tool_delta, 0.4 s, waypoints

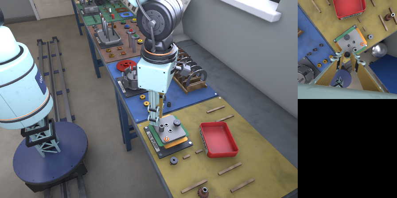R 25 495 433, 0 100 0, -32 0 -95, 29. Camera 584, 0 69 72, 100 0 0

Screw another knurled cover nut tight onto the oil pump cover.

R501500500500500508492
